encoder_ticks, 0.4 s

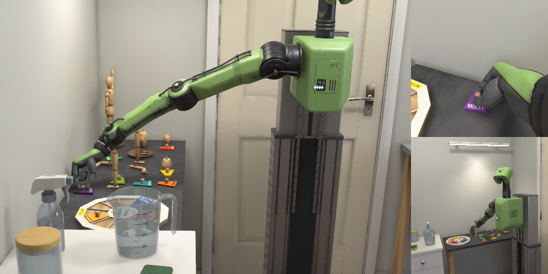R joints -34 65 24 29 142, 159 -812 23, 56 6 -83, 12 -99 1, 4, tips 16 32 125, 16 58 126, 6 43 74, -10 40 66. Torso joints 713. Base. Camera 1797 -409 651, -97 1 -26, 0 100 2
1663,2787,2325,2373,3667,4,16,32,125,16,58,126,6,43,74,-10,40,66,713,0,0,2048

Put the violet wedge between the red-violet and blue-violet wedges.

1661,2788,2325,2378,3666,0,16,44,121,19,44,121,7,43,71,-10,40,63,713,0,0,2048
